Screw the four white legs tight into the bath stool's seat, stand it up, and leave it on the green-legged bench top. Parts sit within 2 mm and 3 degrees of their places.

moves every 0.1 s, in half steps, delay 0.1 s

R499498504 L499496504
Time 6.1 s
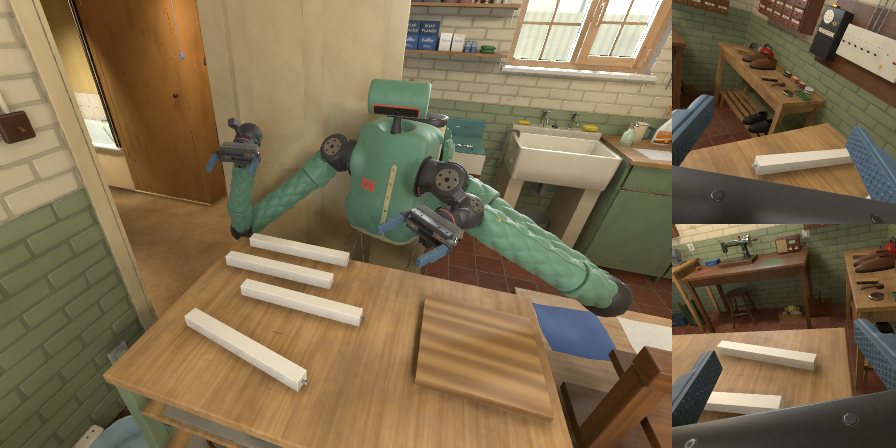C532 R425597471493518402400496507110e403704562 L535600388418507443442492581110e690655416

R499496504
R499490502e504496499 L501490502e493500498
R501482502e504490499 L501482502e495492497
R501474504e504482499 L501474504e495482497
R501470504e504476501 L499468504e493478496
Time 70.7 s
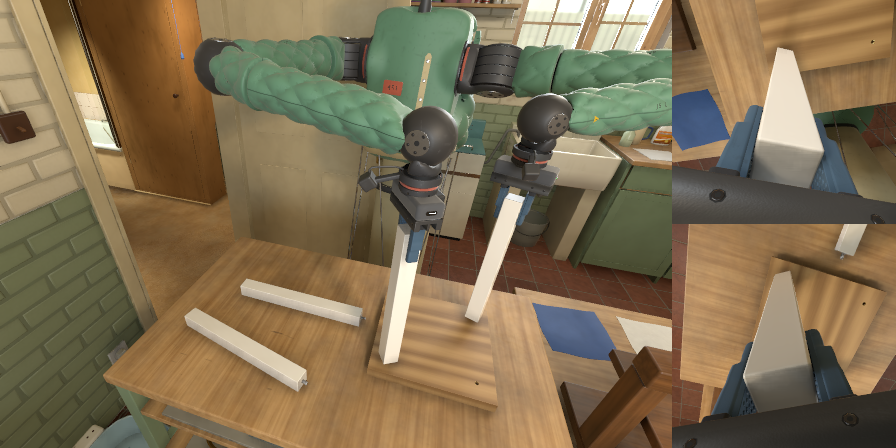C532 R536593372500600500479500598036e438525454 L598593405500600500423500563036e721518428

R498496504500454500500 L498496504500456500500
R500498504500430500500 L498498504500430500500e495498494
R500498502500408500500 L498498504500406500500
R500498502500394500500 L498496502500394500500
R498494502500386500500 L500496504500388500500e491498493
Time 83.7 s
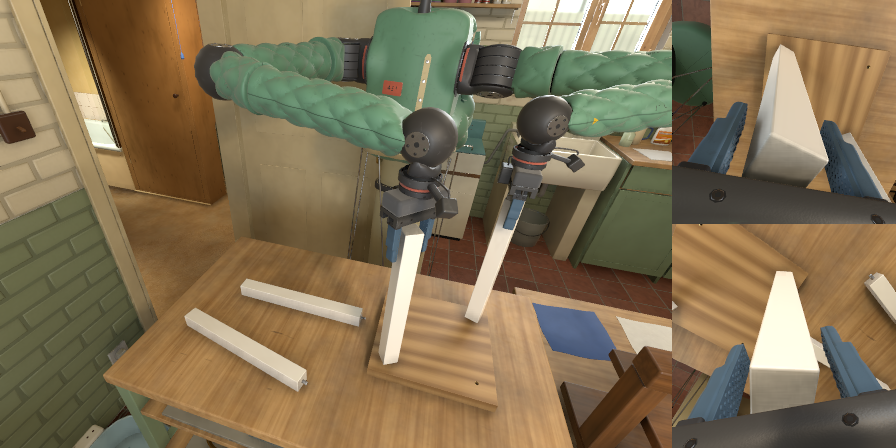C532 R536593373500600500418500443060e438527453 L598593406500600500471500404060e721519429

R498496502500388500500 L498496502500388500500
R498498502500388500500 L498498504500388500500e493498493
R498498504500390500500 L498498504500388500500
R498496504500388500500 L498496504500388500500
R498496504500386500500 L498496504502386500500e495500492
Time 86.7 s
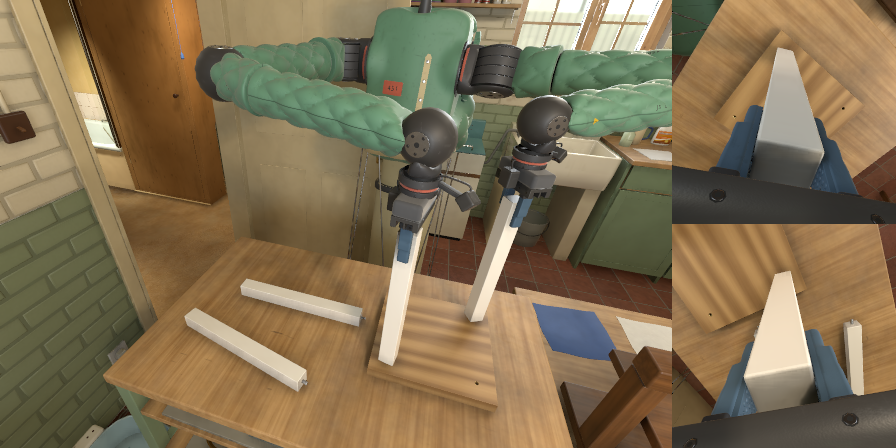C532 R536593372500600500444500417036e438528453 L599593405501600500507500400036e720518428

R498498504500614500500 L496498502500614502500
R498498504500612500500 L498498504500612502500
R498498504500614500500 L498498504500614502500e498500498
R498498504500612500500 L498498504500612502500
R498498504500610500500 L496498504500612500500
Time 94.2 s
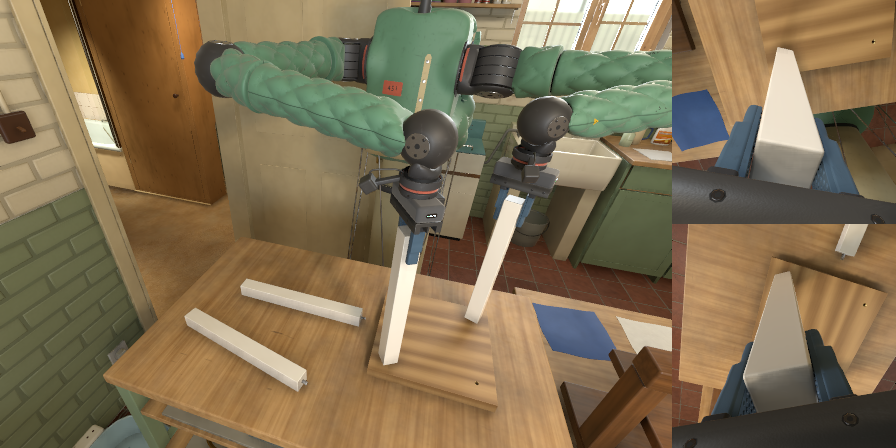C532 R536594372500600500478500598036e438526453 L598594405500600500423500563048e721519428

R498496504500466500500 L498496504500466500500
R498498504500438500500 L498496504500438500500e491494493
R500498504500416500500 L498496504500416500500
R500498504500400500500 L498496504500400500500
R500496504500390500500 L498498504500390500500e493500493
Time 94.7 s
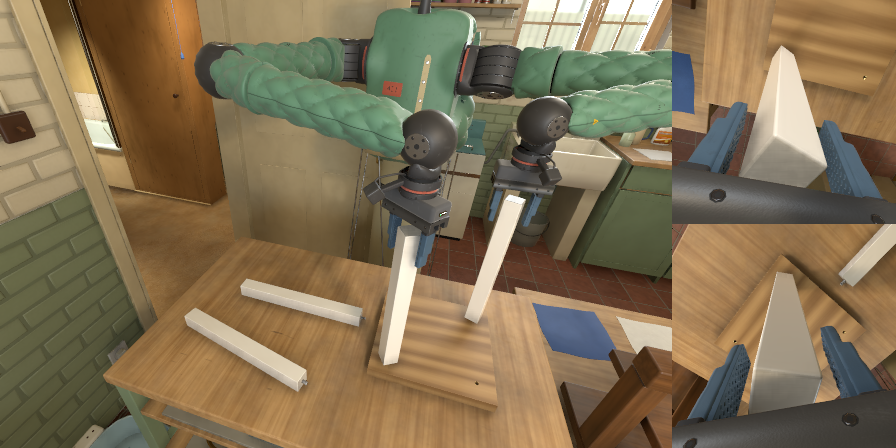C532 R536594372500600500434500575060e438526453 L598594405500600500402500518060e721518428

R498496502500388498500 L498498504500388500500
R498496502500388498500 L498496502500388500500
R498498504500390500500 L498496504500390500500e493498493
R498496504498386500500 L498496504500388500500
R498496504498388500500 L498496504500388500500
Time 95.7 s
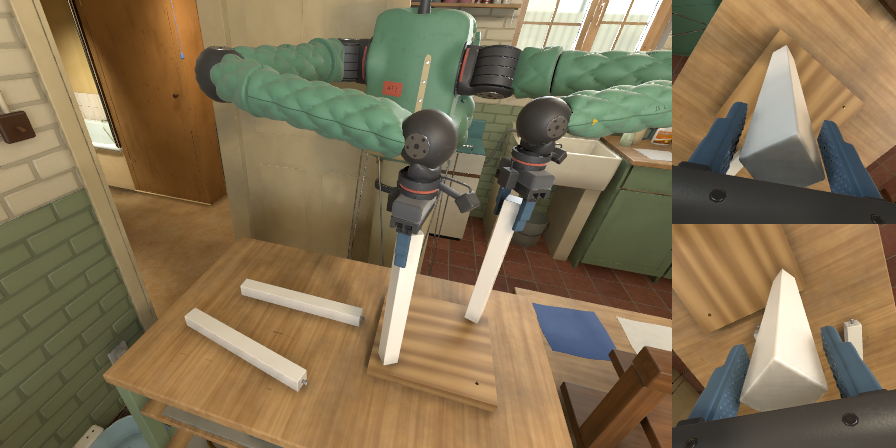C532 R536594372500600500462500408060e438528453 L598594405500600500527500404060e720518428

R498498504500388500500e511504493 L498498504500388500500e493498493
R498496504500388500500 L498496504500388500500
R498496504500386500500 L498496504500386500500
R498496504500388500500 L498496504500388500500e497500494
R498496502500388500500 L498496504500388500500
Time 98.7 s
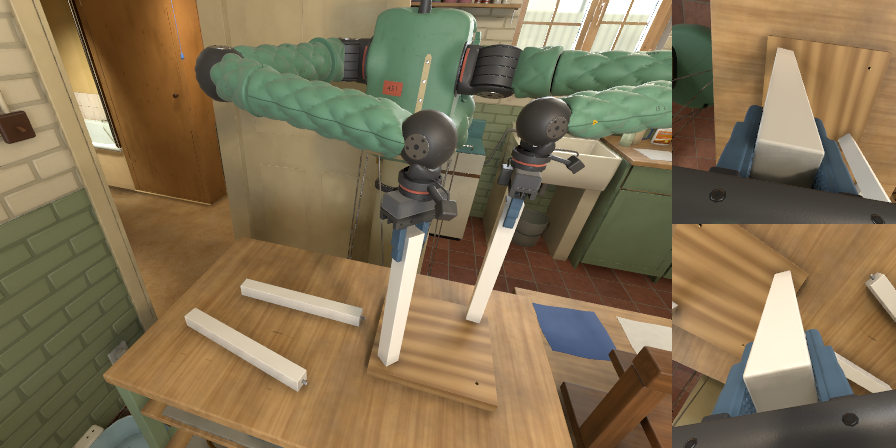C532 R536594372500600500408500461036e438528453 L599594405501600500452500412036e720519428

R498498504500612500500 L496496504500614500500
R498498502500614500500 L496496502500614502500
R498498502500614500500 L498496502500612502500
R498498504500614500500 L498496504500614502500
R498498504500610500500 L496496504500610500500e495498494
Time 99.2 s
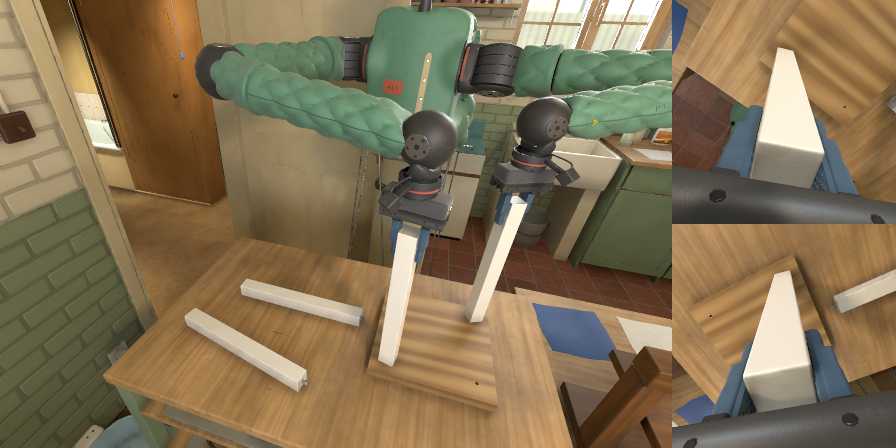C532 R536594372500600500419500558036e438527453 L598594405500600500400500495036e720518428

R498498504500604500500e513500493 L496496504500604500500e493494495
R498498502500592500500 L498496504500592500500
R498498504500556500500 L498496504500556502500
R498498504500522500500 L498496504500522500500
R498498504500504500500
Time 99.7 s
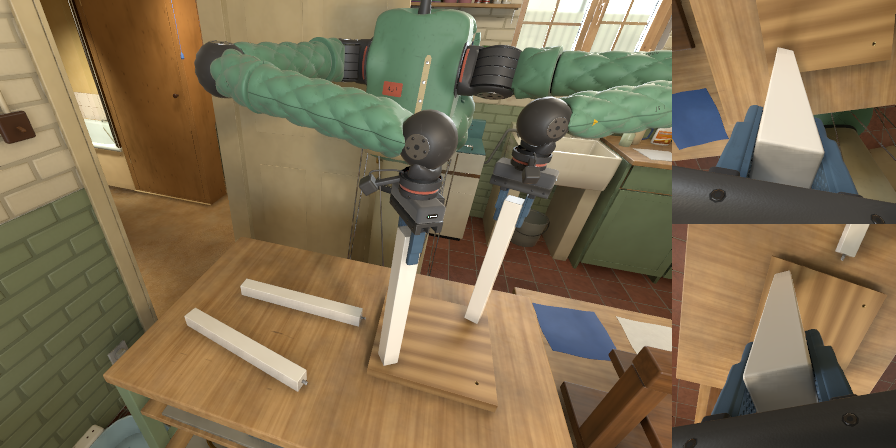C532 R536594372500600500478500598036e438526453 L598594405500600500422500563036e721519428

hold
R496498504500498500524 L498496502500498500524
R498498504500492500500 L498496504500492500500
R498498504500482500500 L498496504500482500500
R498496504500456500500 L498498504500456500500
R498496502500430500500 L498498502500430500500e495496492
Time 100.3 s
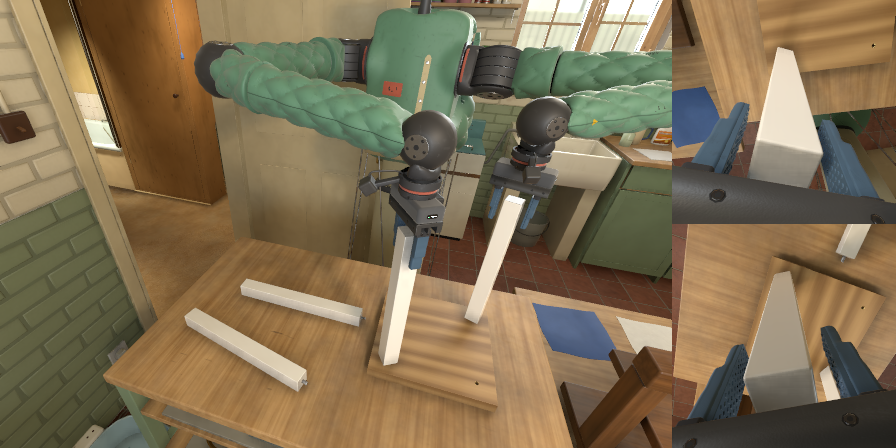C532 R536594373500600500472500596060e438526453 L598594405500600500419500559060e720519428

R500496502500408500500 L500496504500408500500
R500496504498394500500 L500496504500394500500
R500498504498388500500 L498498504500388500500e493498493
R498496504500388500500 L498496502500386500500
R498496504500386500500 L498496502500386500500
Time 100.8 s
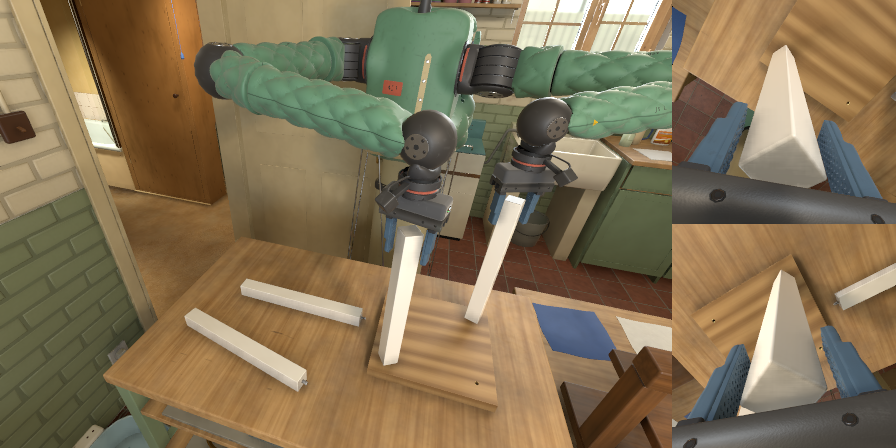C532 R536594372500600500411500546060e438527453 L598594405500600500402500481060e721519428

R498496504500386500500 L498498504500388500500e493498493
R500496504500388500500 L498498504500388500500
R498496502500388500500 L498496504500388500500
R498498502500390498500 L498496504500390500500e489498491
R498496504500388498500 L498496504500388498500
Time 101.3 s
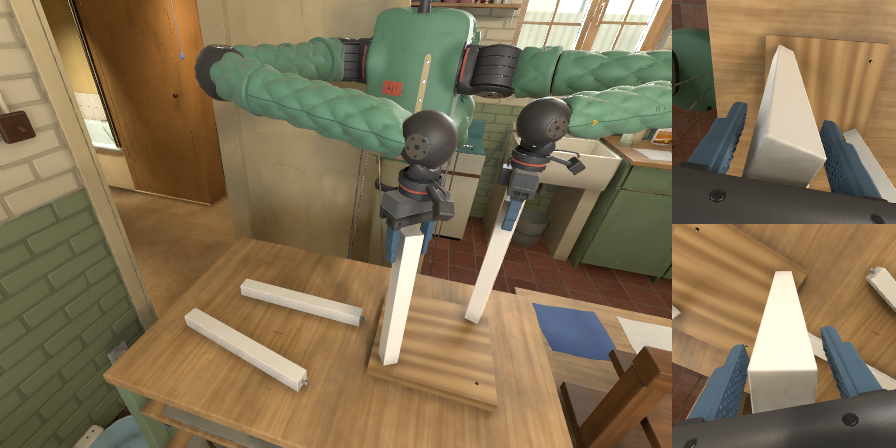C532 R536594373500600500415500448060e438528453 L598594405500600500465500406060e721519428

R498496504500388500500 L498496504500388500500
R498496504500388500500 L498498504500388500500e497500494
R500498504500388500500 L500498504500388500500
R500496502500388500500 L498496502500388500500
R498498504500388500500 L498498504500388500500e493496493
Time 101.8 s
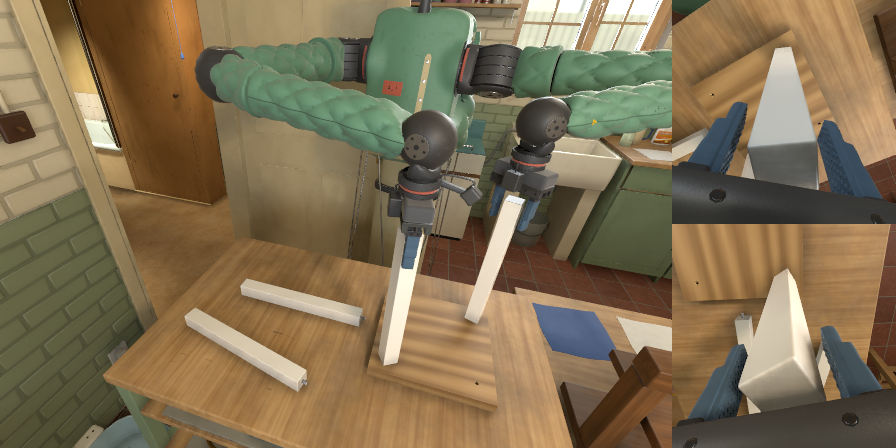C532 R536594373500600501499501400060e438529453 L598594405500600500561500421060e720519428

R498496504500388500500 L498496504500388500500
R498498504500388498500 L498496504500388500500
R498496504500388498500 L498498504500388500500e495502494
R498498504500388500500e515504490 L498496502500386500500
R498496502500392500500 L498496502500392500500
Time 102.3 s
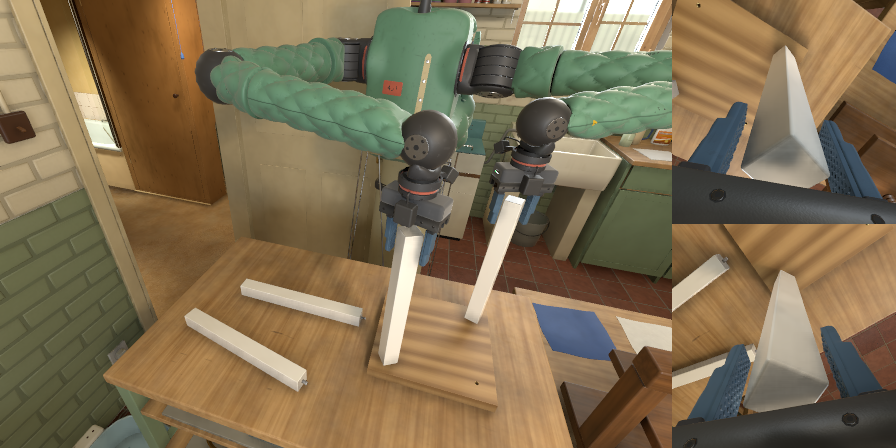C532 R536594373500600500585500447060e438529454 L598594405500600500599500510060e720519428

R498496502500402500500 L500496504500402500500
R498496504500418500460 L500498504500420500460e495498494
R500498504498452500460 L498496504500454500460
R498496504498482500460 L496496504500482500460
R498498504500500500490 L498498504500498500460
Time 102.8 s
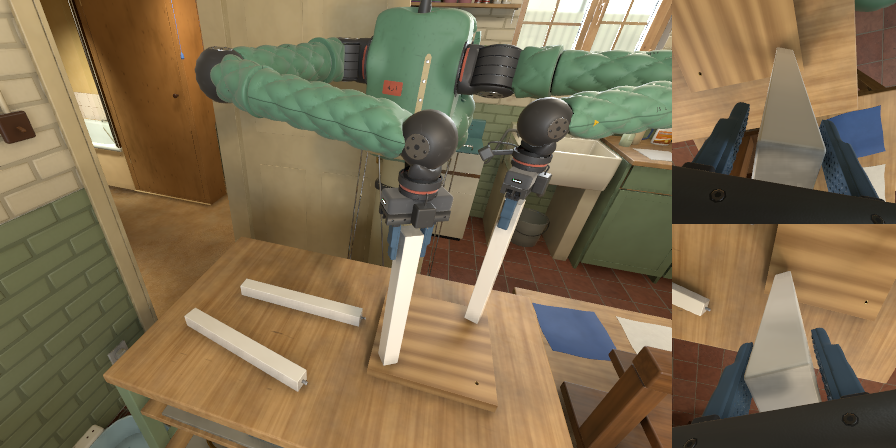C532 R536594372500600500598500520036e438529453 L598594405500600501565500576045e720518428

R498498504500514500490 L498498504500514500490
R498498504500548500490 L498498502500548500490
R496498504500580500500 L498498504500580500490
R498498504500600500500 L498498504500600500500e491496493
R498498504500610500500 L498498504500610500500
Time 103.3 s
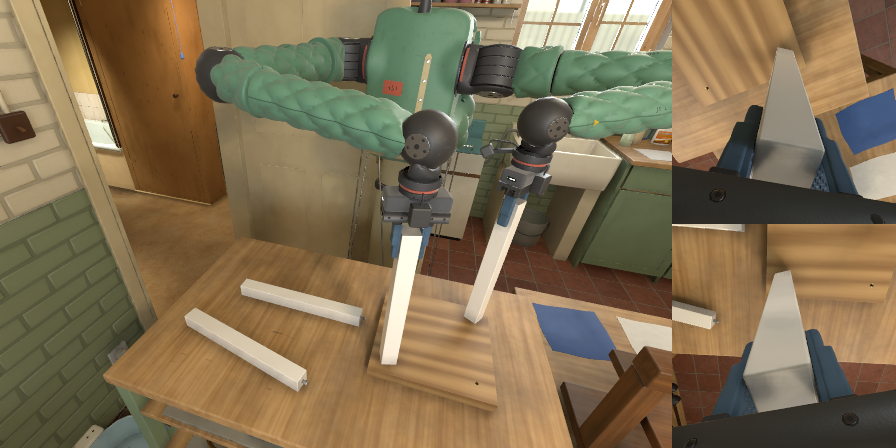C532 R536594372500600500600500491036e438529453 L598594405500600501584500555036e721519428

R498498504500612500500e513504493 L498498502500612500500
R498498504500612500500 L498498502500612500500
R498498504500614500500 L498498504498616500500e491498493
R498498504500614500500 L498498504498614500500
R498498504500614500500 L498498502500614500500
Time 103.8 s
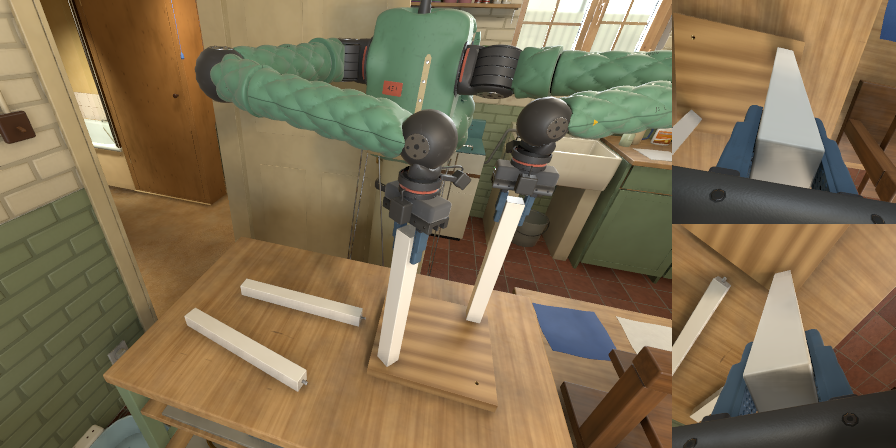C532 R536594373500600500546500411036e438528453 L598594406500600501591500459036e720519428

R498498502500612500500 L498498502500612500500e497498494
R498498502500614500500 L498498504500614500500
R498498504500612500500 L498498504500612500500
R498498504500614500500 L498498502500614502500e496498496
R498498502500614500500e515502490 L498498502500612502500
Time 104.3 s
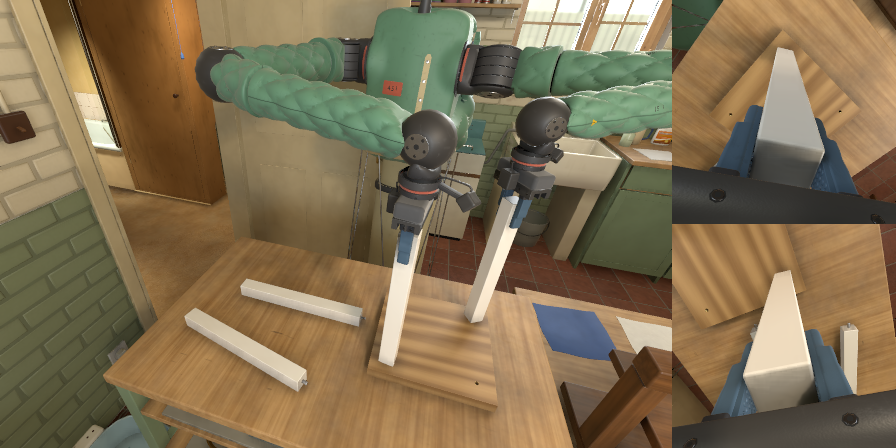C532 R536594373500600500449500414036e438529453 L598594405501600500513500401036e720519428

R498498502500614500500 L496498502500614500500
R498498502500612500500 L496498504500612500500
R498498502500612500500 L498498502500612502500
R498498502500614500500 L498498502500614502500
R498498504500614500500 L498498502500614500500e498498496
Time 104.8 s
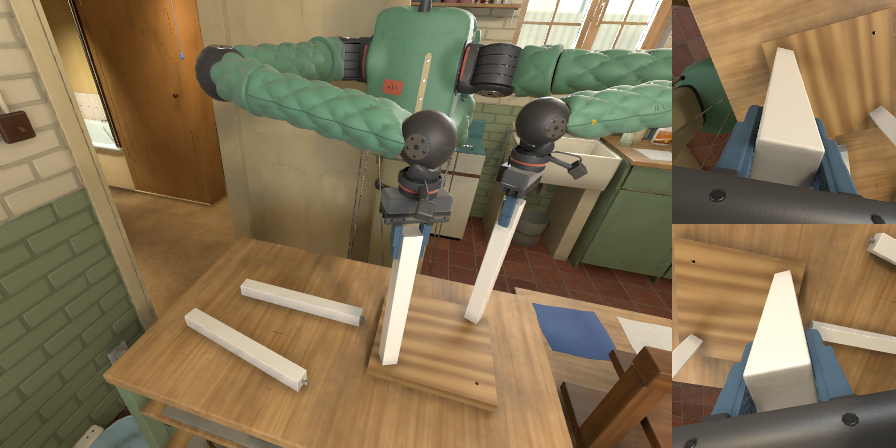C532 R536594372500600500401500488036e438528453 L598594406501600500430500429036e720518428

R498498502500614500500e513500493 L496498502500614500500e495498494
R498498502500614500500 L496498502500612500500
R498498502500608500500 L498498504500608500500e498498496
R498498504500602500500 L498498504500602500500
R496498504500578500500 L498498502500580500500
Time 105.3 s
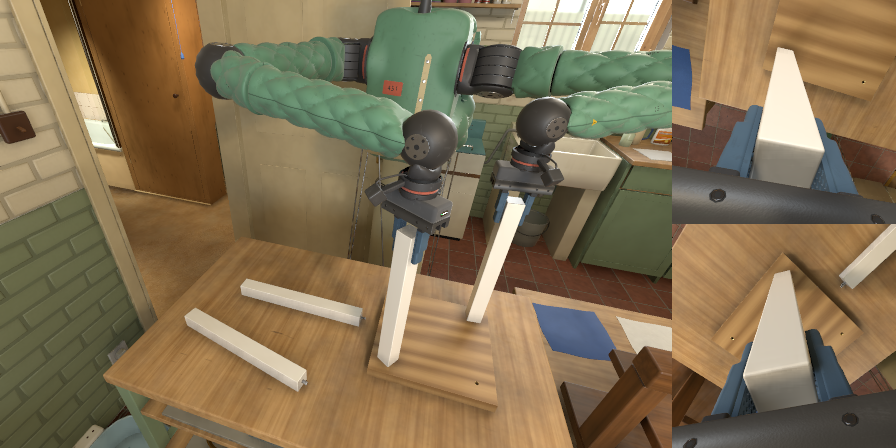C532 R536594372500600500446500584036e438527453 L598594405500600500405500532036e720518428

R496498504500542500500 L498498502500542500500
hold
hold
L496498502500492500524
R498498502500498500524 L496498502500480500500
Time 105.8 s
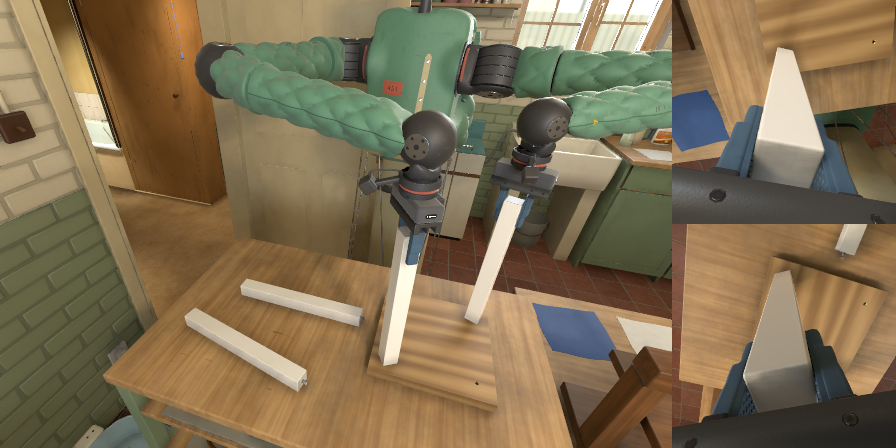C532 R536594372500600500479500598036e438527453 L598594405500600500423500564036e721519428

R498498502500492500500 L498498504500454500500e493496495
R498498504500480500500 L500498504500430500500
R498498504500456500500 L498496504500408500500
R498496504498434500500 L498496504500394500500e493498493
R500498504498414500500 L500496504500390500500
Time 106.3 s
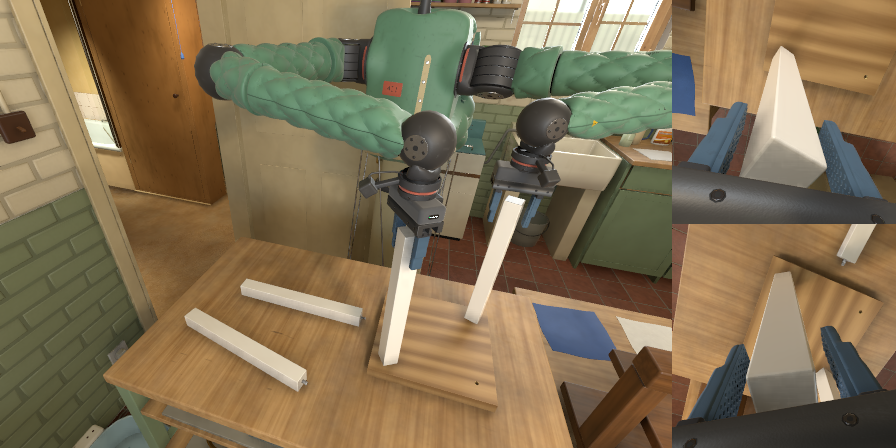C532 R536595372500600500464500593060e438527453 L598595405500600500402500520060e720519428

R500496504500398500500 L500496504500386500500
R500496504500390500500 L498498504500386500500e495500492
R498496504500388500500 L498498504500388500500
R498498504500388500500 L498496502500388500500
R498498504500386500500 L498496504500386500500e491498493
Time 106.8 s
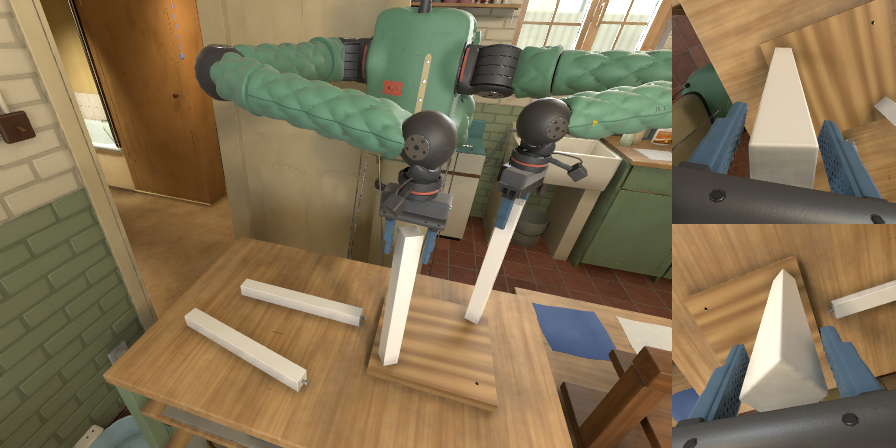C532 R536594372500600500405500531060e438528453 L598594405500600500430500428060e721519428

R498496502500386498500 L498496504500386500500
R498496502500386498500e511506493 L498496504500386500500
R498496504498390500500 L498498504500390500500
R500496504498388500500 L498498504500388500500
R500498504500388500500 L500498504500388500500e495500494
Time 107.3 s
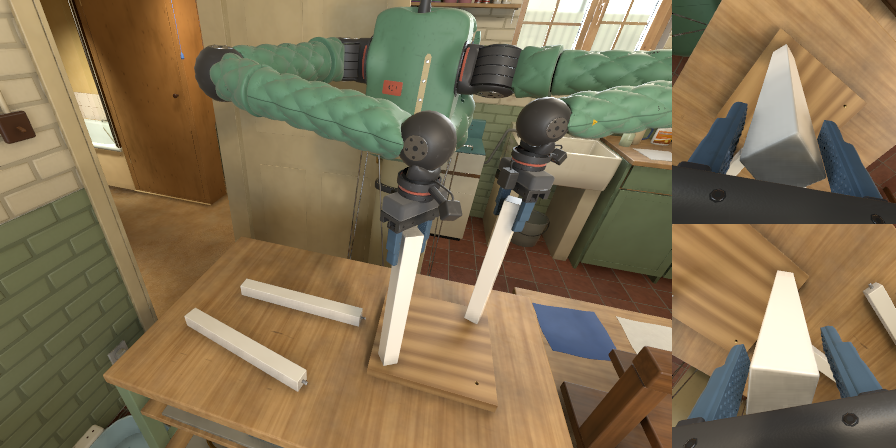C532 R536594372500600500424500435060e438528453 L598594405500600500525500403060e720518428

R500496504500388500500 L498496502500388500500
R498496504500386500500 L498496502500386500500
R496496502500386500500 L498496504502386500500e493498493
R498498502500388500500 L498496504500388500500
R498498504500388500500 L498496504500388500500
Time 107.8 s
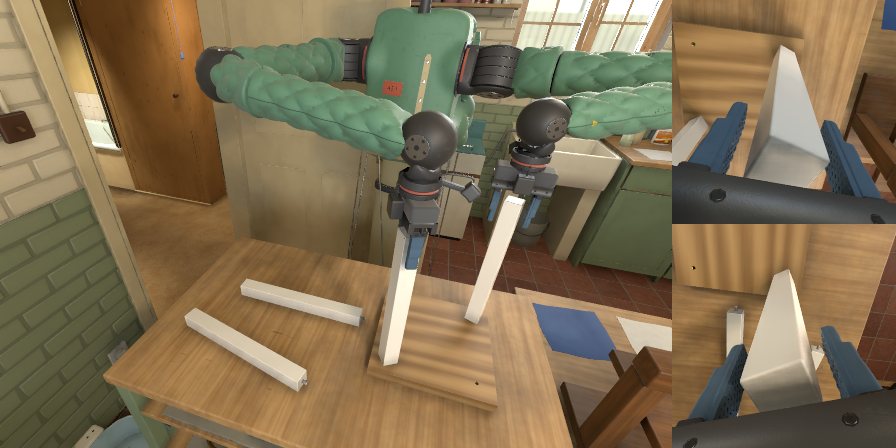C532 R536594372500600500516500401060e438529453 L598595405500600500595500470060e720519428

R499498506500388500500 L498498504500388500500e495500494
R498496504500390500500 L498496502500394500500
R500496504500386500500 L498496504500404500500
R498496502500388500500 L498498504500420500460e497498494
R498498504500400500500 L498498504500452500460
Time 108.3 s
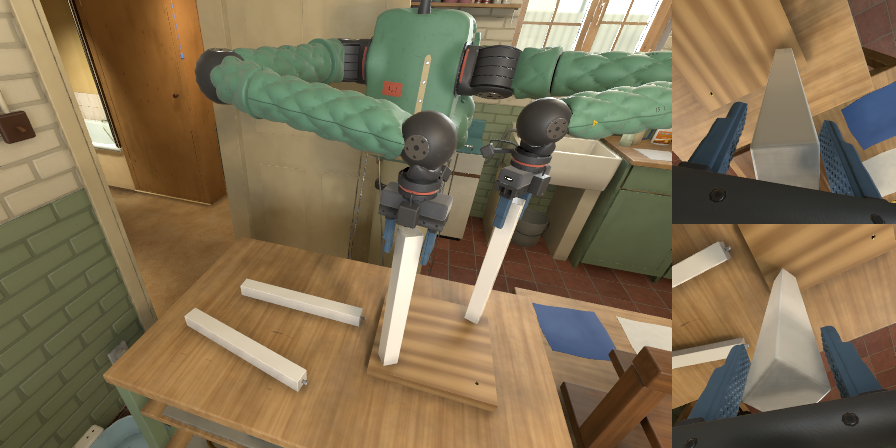C532 R536594372500600500592500461060e438529453 L598594405500600501579500561060e720519428

R498498504500414500460 L498496504500480500460
R498498504500448500460 L498498504500498500460
R500496504500478500460 L498496504500508500463
L498496502500540500500
R498498502500506500461 L498496502500574500500
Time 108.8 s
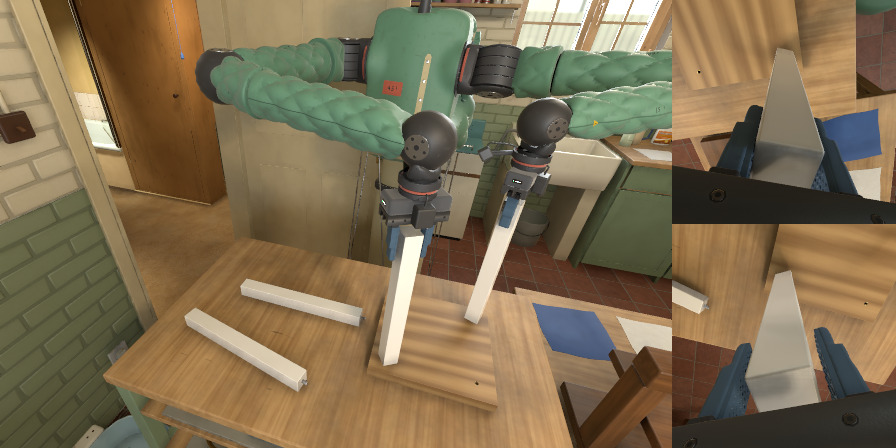C532 R536595372500600500598500520050e438529453 L598594406500600501564500577036e721519428

R496498502500526500500 L498498502500598500500e493496493
R498498504500546500500e513504491 L498498502498608500500
R498498504500572500500 L498498502498610500500
R498498502500596500500 L498498502498612500500
R498498502500610500500 L498498502498614500500
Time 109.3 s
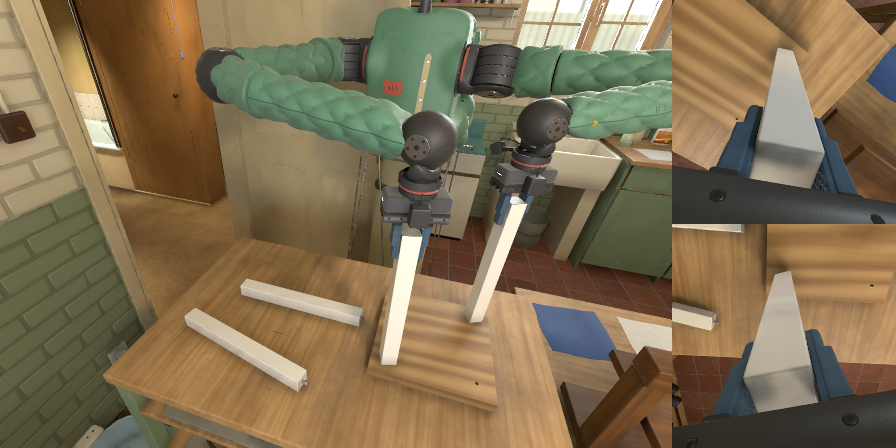C532 R536594373500600500600500490036e438529453 L598595406500600501600500504036e720518428

R498498502500610500500 L498498502498612500500e495498494
R498498504500612500500 L498498502498614500500
R498498504500614500500 L496498502498614500500
R498498504500612500500e513500493 L496498502498612500500e495500494
R498498502500612500500 L498498502500612502500
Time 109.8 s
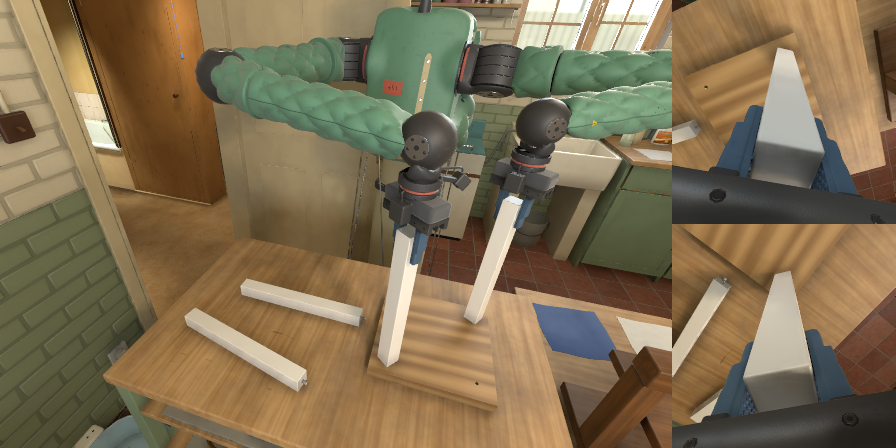C532 R536595373500600500546500411036e438529453 L598595405501600500555500417036e720519428

R498498504500612500500 L498498502500614502500e500498498
R498498504500612500500 L498498504500612502500
R496498502500612500500 L496498504500614502500
R498498502500610500500 L496498504500612502500e500500498
R498498504500610500500 L496498502500612502500
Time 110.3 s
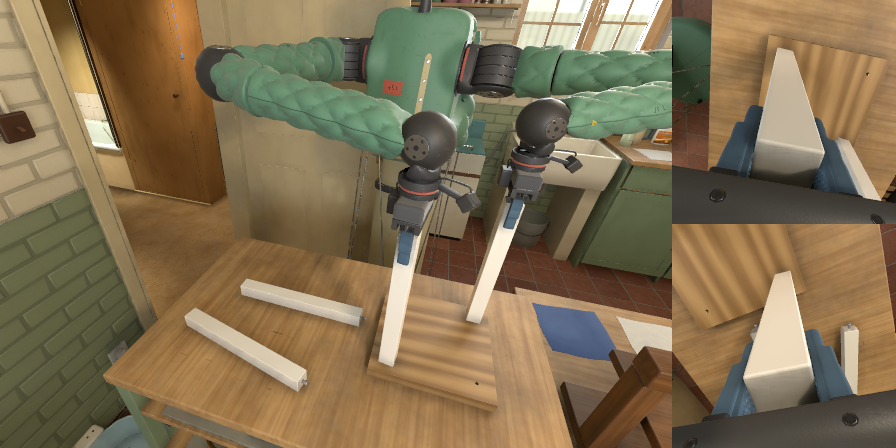C532 R536595372500600500449500414036e438528453 L598595405501600500458500409036e720519428

R498498504500598500500 L496498502500606502500
R498498504500580500500 L498498504500598502500e496500498
R498498504500574500500 L498498504500592502500
R498498504500576500500 L496498504500586500500
R498498502500576500500e515500490 L496498504500578500500
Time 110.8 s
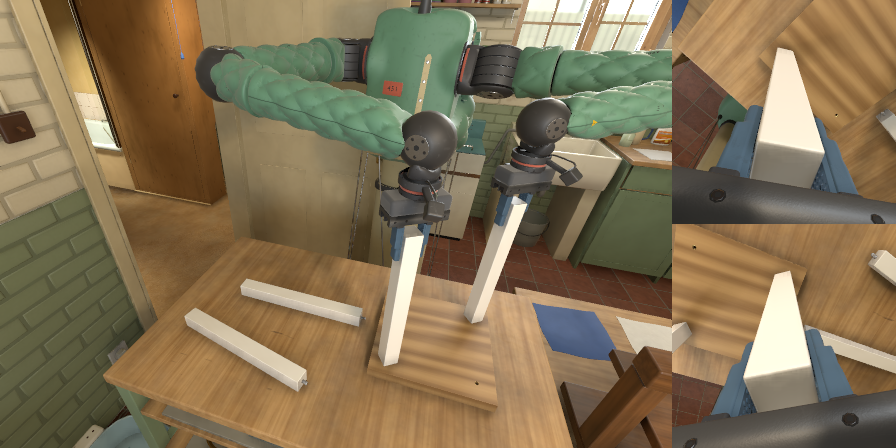C532 R536595372500600500404500473036e438528454 L598595405500600499404500471036e720518428

R498498504500568500500 L498498504500570500500
R498498504500558500500 L496498502500566500500
R498498502500558500500 L494498505500560500500
R502498502500550500500 L495498507502552500500
R504498502500542500500 L495498507502544500500
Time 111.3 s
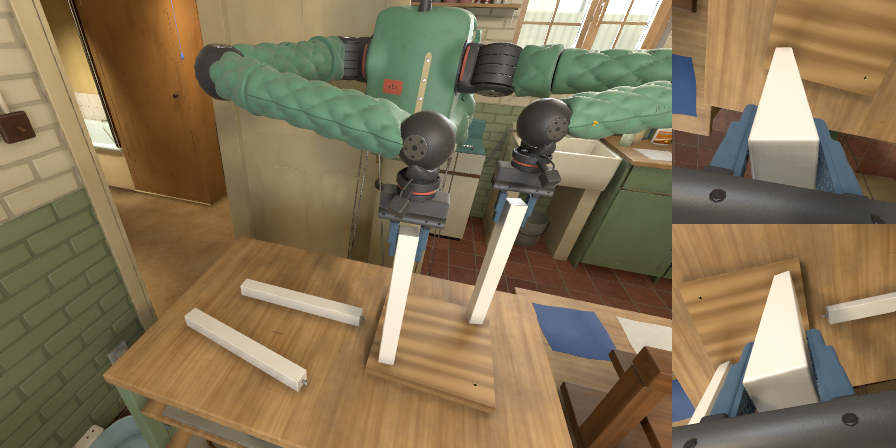C532 R535595373500600500406500534038e437527454 L599595405500600499406500533042e721518428

R504498502500532500500 L494498505500534500500
hold
R506498503498514500500
hold
hold
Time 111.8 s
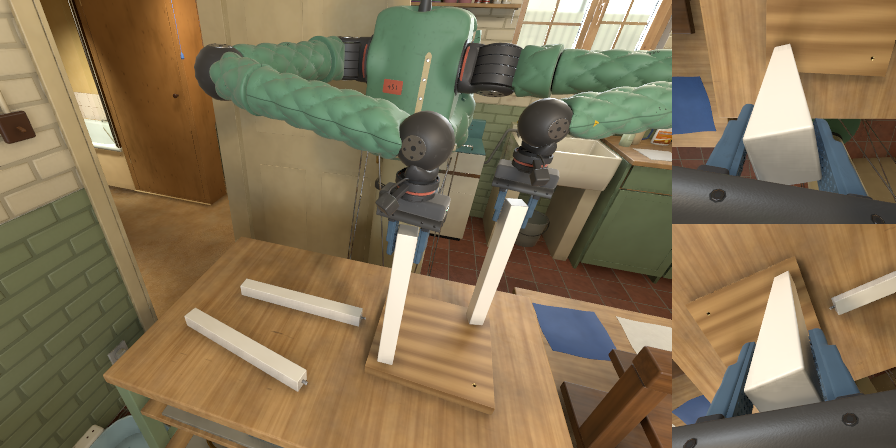C532 R535595372500600500413500549041e437528454 L599595405500600500413500550045e721519429

hold
R506498503500514500500
R506498503500516500500
R507498505498518500500
R507498505498518500500
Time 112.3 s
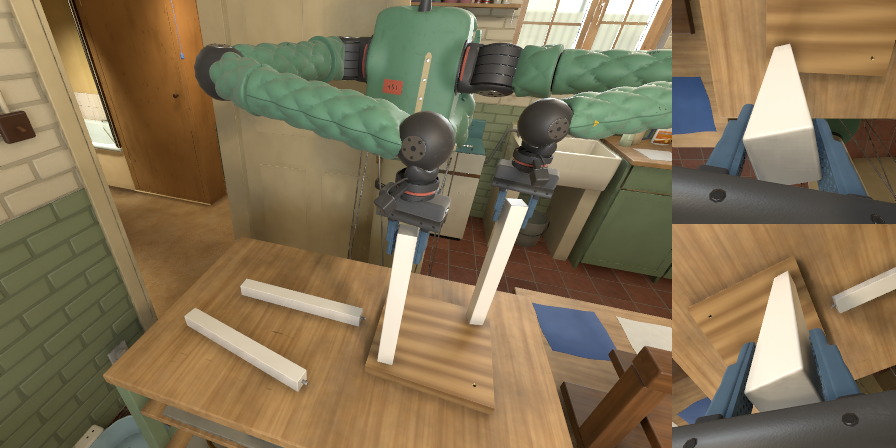C532 R535595372500600500415500552042e437528454 L599595405500600500413500550045e721519429

R507498505500518500500
R509498505500516500500
hold
hold
R509498505500492500523 L490498503500488502521
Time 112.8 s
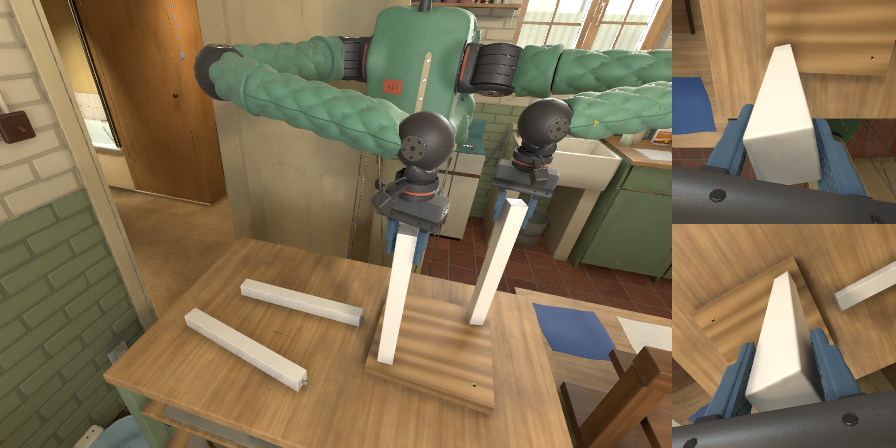C532 R534595372500600500418500557043e437528454 L599595405500600499414500550045e721519429

R509498505500474500500 L490498503500468502500
R509498505500468500500 L490498503500464500500
R507498505500472500500 L492496501500470500500
R498496502498478500500 L496496500502474502500
R498494502498482500500 L496496504500478500500
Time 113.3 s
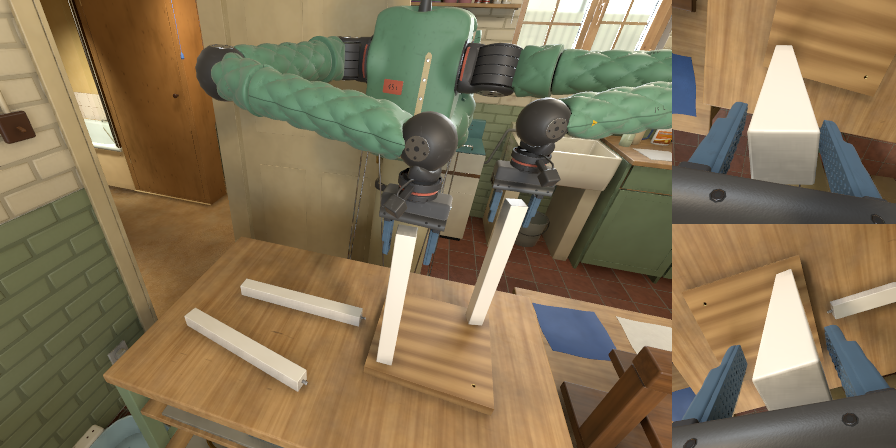C532 R536595372500600500407500537066e438528453 L598595405500600499404500528066e720519428

R498484504 L499486506500486500500
R501470506500496500500 L499472506
R501446506 L500450504e498484500
R495428507500498500500 L496432504498498500500e496478498
R467418509494486501500 L473418507492486501500e478468480
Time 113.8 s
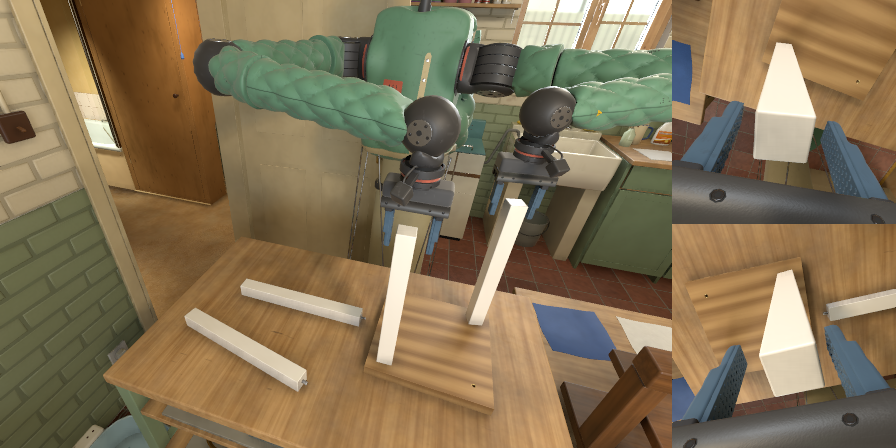C532 R536587372500600499405500531066e438525454 L598588405500600500402500520066e721518429

R435418515486474501500 L441416510488474501500e451454455
R402436522484468502500 L405434514484466500500e414440425
R380458529484468502500 L381456518484464500500e384432410
R372476529484470502500 L373474519484468500500e368434409
R374482529486474501500 L375482519486470499500e359440416
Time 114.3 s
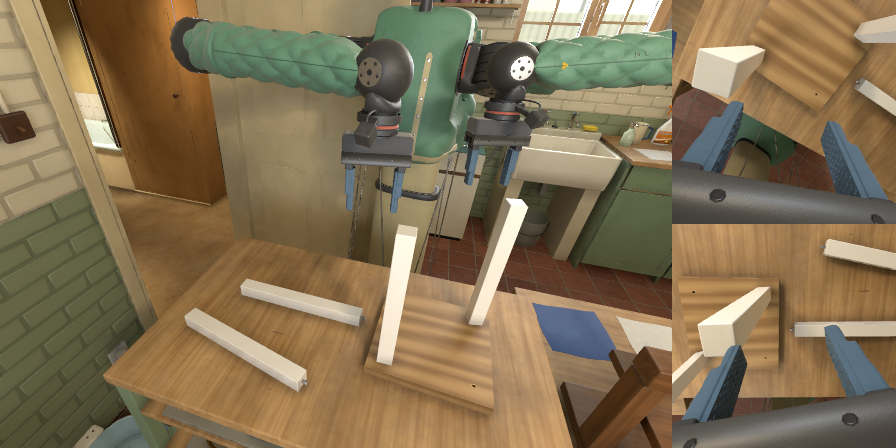C532 R514572377500599488400501508066e421516466 L578572408501599488400500494066e705504416

R377484531488476501500 L379488520486472499500e345448421
R381486532488476501500 L382492522488474499500e338454430
R381492534488476499500 L380498524488474497500e328460435
R379498535490478499500 L380504524490476497500e324470448
R373502533490478497500 L374512523490476497500e319478456
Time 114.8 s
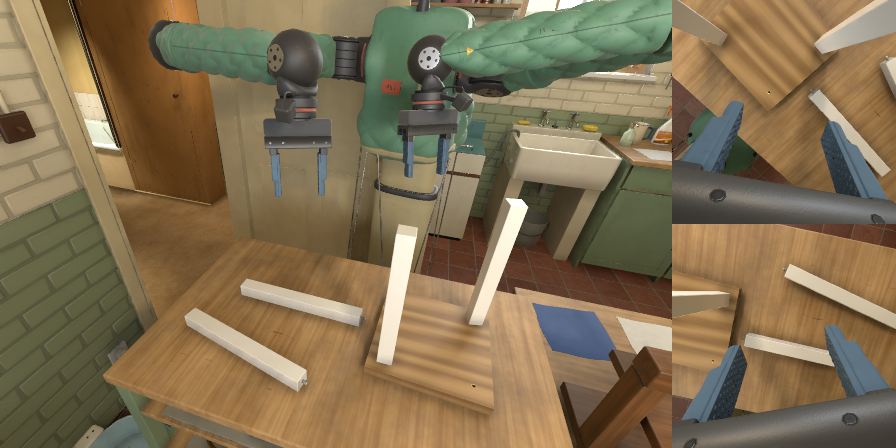C532 R483569384504597477401500485066e399517490 L546571412508597477405500470066e666489397

R375508533490478497500 L376518523490478497500e326490468
R377512533490480497500 L380524522490478497500e329500479
R377514533490480497500 L384530522489478495500e330508487
R381518532490480497500 L388538522489478495500e335518495
R385522532490480497500 L391542519490478497500e341526502
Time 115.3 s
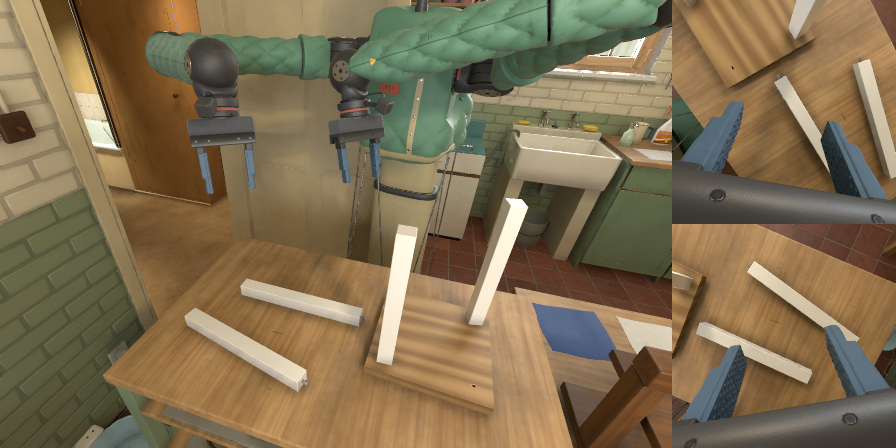C532 R449573392512594469406501466066e384524518 L514577417517594471413501451066e620484390

R387530532490480497500 L393550519492480497500e348536508
R390534529489480495500 L399554518491480495500e353544515
R390540527489480495500 L403562518491480495500e355554521
R390546527491478495500 L403568518491478495500e360562527
R394554529491478495500 L407576516491478495500e367570532
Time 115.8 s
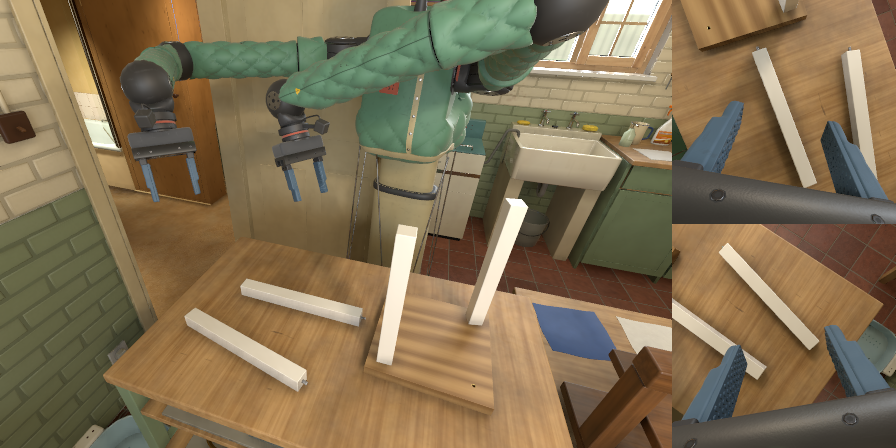C532 R419582400522591464414500449066e377531541 L486592422528590468424500435066e582491394

R398560529489478495500 L413582515493480495500e377576535
R404566526489478493500 L421584514493480495500e387580538
R410572525489476493500 L427590516493480495500e388588544
R418582525491476493500 L433596515493480493500e392598549
R426588522491474493500 L439600512493478493500e403602552
